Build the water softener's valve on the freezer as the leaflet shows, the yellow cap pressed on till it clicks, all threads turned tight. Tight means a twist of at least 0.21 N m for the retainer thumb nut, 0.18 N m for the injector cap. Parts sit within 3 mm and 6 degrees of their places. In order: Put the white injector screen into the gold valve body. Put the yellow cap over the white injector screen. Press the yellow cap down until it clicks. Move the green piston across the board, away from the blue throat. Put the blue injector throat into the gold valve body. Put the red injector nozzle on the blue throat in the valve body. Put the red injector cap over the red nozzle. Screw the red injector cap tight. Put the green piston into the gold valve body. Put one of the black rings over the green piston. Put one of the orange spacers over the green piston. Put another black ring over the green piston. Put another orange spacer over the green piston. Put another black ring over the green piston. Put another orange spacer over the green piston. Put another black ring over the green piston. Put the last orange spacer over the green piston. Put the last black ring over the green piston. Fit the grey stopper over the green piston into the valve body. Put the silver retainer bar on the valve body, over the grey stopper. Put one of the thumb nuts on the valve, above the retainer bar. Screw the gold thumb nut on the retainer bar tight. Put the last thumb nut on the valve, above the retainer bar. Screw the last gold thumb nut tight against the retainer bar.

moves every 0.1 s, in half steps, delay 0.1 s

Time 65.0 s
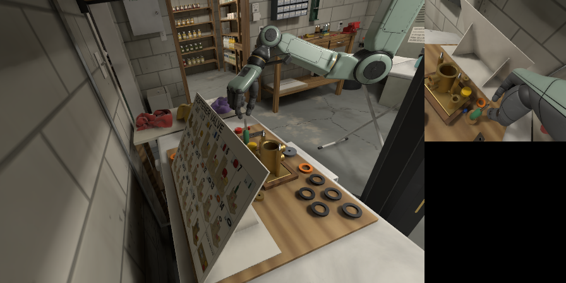C533 R517575408494600496417493445008t519536649i521575650m508552590r487548580e622548413

R502530495
R499524498t500502500i500499500
R500514500t500505500i500497500
R500506500
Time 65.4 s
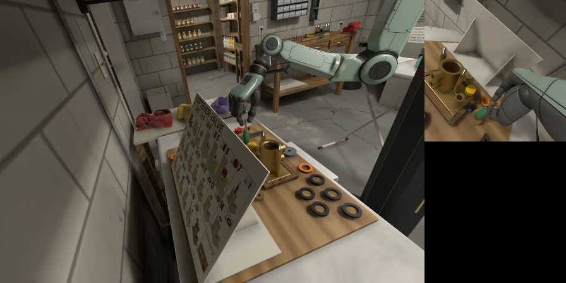C533 R517581406494600496416493446008t519537649i521575650m508552590r487548580e624549412

Rt500504500i500496500
Rt500504500i500496500
Rt500504500
Rt500504500i501496500
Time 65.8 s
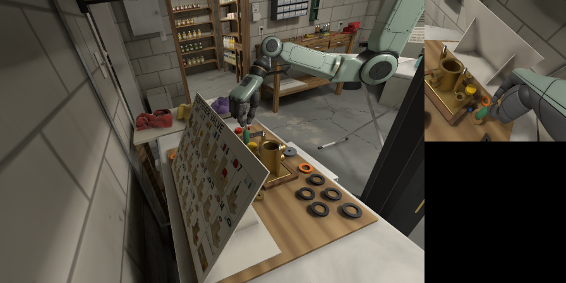C533 R517582406494600496416493446001t520542649i521571650m508552590r487548580e625549412

Rt500504500i501496500
Rt499500500i500499500
Rt500503499i500497499m500500499r500500499
Rt501507497i501494497m500499496r500500496
